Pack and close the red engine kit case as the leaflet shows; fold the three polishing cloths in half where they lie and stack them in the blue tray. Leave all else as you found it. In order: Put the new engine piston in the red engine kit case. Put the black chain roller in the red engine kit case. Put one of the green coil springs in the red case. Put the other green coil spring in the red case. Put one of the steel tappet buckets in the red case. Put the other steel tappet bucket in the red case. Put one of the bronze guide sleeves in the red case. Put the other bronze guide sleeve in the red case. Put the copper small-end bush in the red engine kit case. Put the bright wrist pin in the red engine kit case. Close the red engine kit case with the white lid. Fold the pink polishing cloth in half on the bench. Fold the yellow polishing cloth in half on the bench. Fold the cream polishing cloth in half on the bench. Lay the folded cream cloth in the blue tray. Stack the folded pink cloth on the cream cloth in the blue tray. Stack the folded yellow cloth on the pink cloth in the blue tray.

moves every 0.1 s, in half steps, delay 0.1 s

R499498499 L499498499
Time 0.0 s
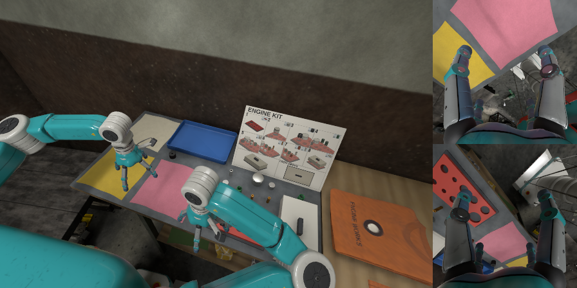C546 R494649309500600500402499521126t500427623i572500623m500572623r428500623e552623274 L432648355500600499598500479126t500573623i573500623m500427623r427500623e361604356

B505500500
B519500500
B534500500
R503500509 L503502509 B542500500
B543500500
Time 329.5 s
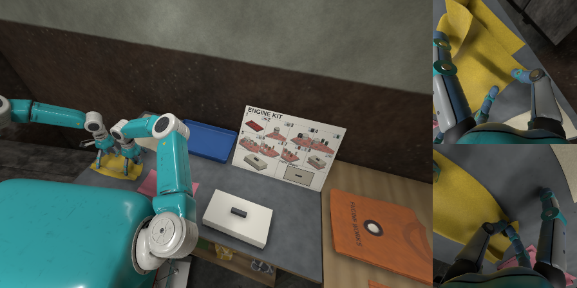C546 R408693399500600500593500464000t500497624i575500622m500510624r425500622e467610368 L374693412500600500404500528031t500522623i596500608m500477623r408500612e321602381

L507498496t500495500
L506498497t500495500m500505500
L506498497t500495500m500505500
L507498496t500495500
L507498496t500495500m500505500
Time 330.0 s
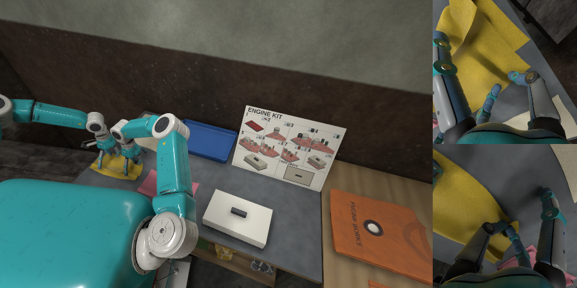C546 R408693399500600500593500464000t500497624i575500622m500510624r425500622e467610368 L376693412500600500404500528018t500515623i596500608m500484623r408500612e322602381

L507498496t500495500m500505500
L509498497t500494500
L509498497t500494500m500505500
L507498496t500494499m500505500
Lt500494499m500505500
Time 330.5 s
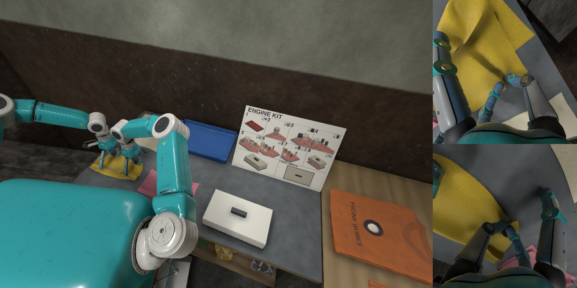C546 R408693399500600500593500464000t500497624i575500622m500510624r425500622e467610368 L378693411500600500404500528005t500509624i596500608m500490623r408500612e323602382

Lt500494499m500505500
Lt500494500m500505500
Lt500499499m500507501
Lm500509500
Lt500491495m500510494
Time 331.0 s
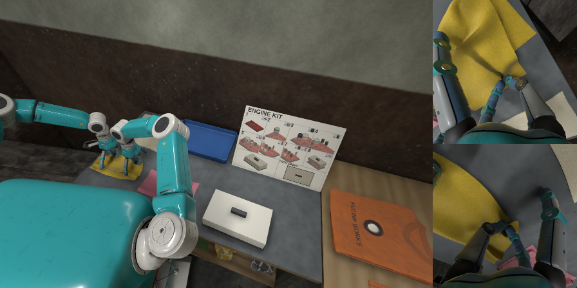C546 R408693399500600500593500464000t500497624i575500622m500510624r425500622e467610368 L379692411500600500404500528000t500507625i596500608m500494626r408500612e323602381

Lt500484493i498500502m500515489r499500499
L497504500t500481490i496500503m500519484r502500501
Li495500504m500520486r504500503
Li495500504r504500503
Li495500504r502500502
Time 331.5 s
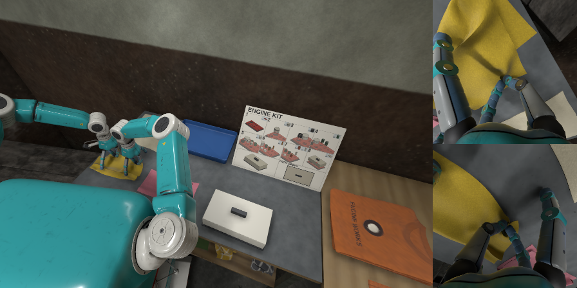C546 R408693399500600500593500464000t500497624i575500622m500510624r425500622e467610368 L378692411500600500404500528000t500505625i592500611m500493625r413500616e323602382

Li495500504
R499498499 L499500499i494500504
R499494499 L499496499i494500504r501500500
R500488497 L499490499i494500503r501500501
R500480497 L500482497i494500503r503500502
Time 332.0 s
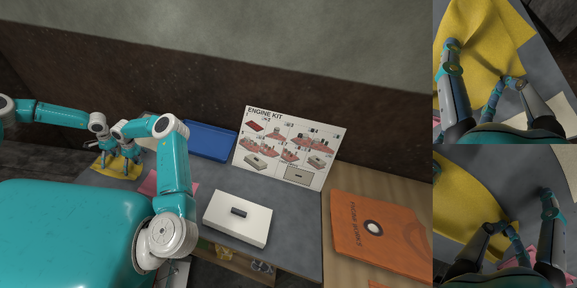C546 R408692399500600500593500464000t500497624i575500622m500510624r425500622e467609368 L378692411500600500404500528000t500504625i585500617m500493625r415500618e323601381

R500470497 L499472496i494500503r504500502
R500462497 L497462497r502500501
R500454497503500500500 L497454497504500499500i497500502
R500448497506500497500 L500448497506500497500i497500502r502500501
R501442499509500497500 L501440499509500497500i497500502
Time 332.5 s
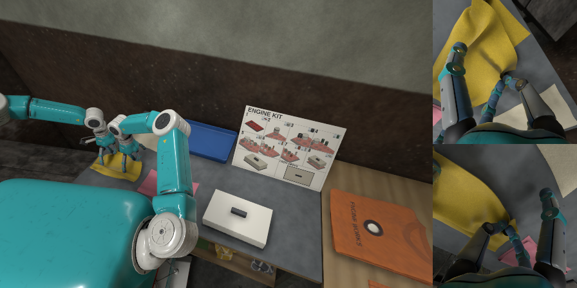C546 R408684399500600502593500464000t500497624i575500622m500510624r425500622e469602367 L378683410501600502404500528000t500504625i578500620m500493625r418500619e320596379

R500438500510500496500 L500436500510500496500
R501434501511500494500 L500434503513500496500r502500501
R501432504514500495500 L501434504513500496500r502500501e488462479
R503432509513500496500 L504434507511500494500e490462479
R506432511510500496500 L506434511510500496500e492470483
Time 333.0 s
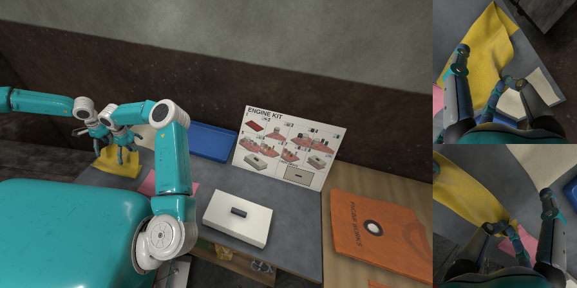C546 R409667400505599513593500464000t500497624i575500622m500510624r425500622e469590364 L379667412504599512404501528000t500504624i575500622m500493625r421500621e316586373

R505434514510500496500 L505434514510500496500r501500500
R507436516510500496500 L508434517510500496500
R508436517510500496500 L507434518510500496500r501500500
R510434519510500496500 L508436520510500496500r502500501
R507438518510500496500 L508438520511500497500
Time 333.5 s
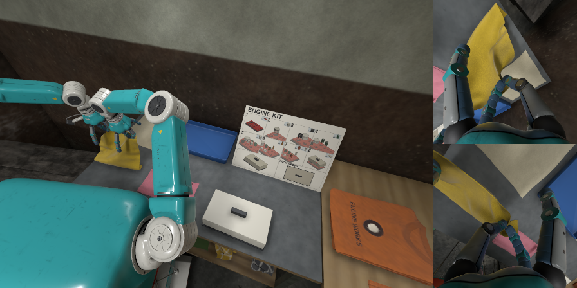C546 R411650405508597522593500464000t500497624i575500622m500510624r425500622e469582360 L381650417509597521404502528000t500504624i575500622m500493625r423500621e315580370

R507440518510500496500 L508442517510500499500
R507446516509500497500 L507446516509500497500
R505452514507500499500 L505452514507500496500
R506458511506500497500 L505458514507500496500
R504464510506500497500 L504464510506500497500t500488493
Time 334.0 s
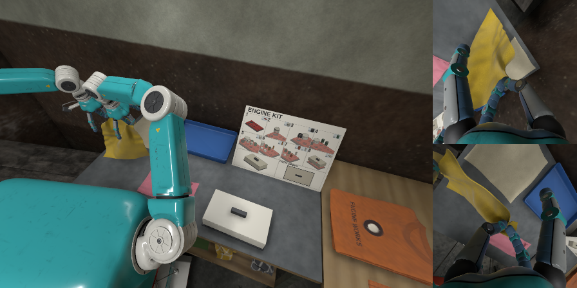C546 R413636411511595529593500464000t500497624i575500622m500510624r425500622e469577357 L383636422511595529404503528000t500501623i575500622m500494624r424500622e316577368

R503474506504498499500 L503474506504500499500
R501482504504500499500 L501482504503500500500
R501488501 L503488503t500497498i506500497m500509495r495500497
R500492500 L503492500t500498498i510500495m500508496r490500495
L500494497i512500493m500509495r488500493
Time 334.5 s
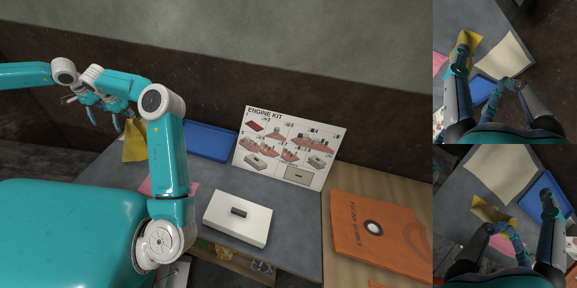C546 R413631413512594532593500464000t500497624i575500622m500510624r425500622e468576356 L383631424512594531404503528000t500502624i578500621m500493625r423500621e317576368

Lt500497498m500507496
L499496499t500497499i506500496m500507497r494500496
Lt500497498i504500497r496500497
Lt500498498m500506497
Li503500498m500505497r497500498
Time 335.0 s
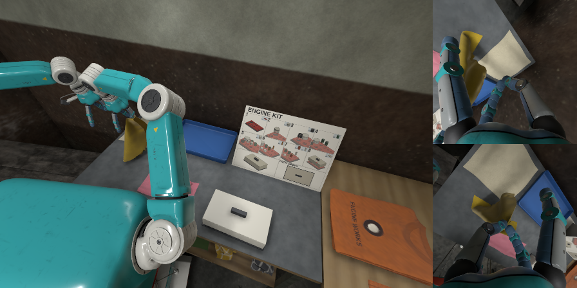C546 R413631413512594532593500464000t500497624i575500622m500510624r425500622e468576356 L383630424512594531404503528000t500503624i589500614m500494625r411500614e317576367

Lm500506496
R501496499 Lt500496498i501500500m500507496r499500500
Li498500501r502500501
Li499500501r501500500
Lt500497498
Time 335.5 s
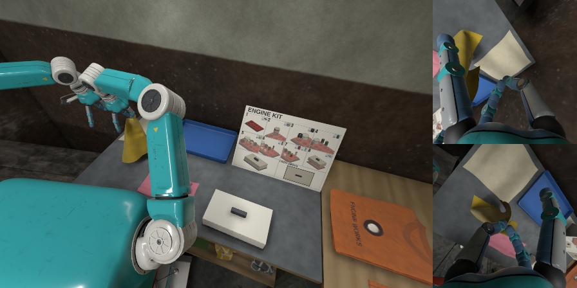C546 R413631413512594532593500464000t500497624i575500622m500510624r425500622e468576356 L383631424512594531404503528000t500504623i590500614m500494624r410500614e317576367

Lm500506496r498500498
hold
hold
Lm500506497
hold
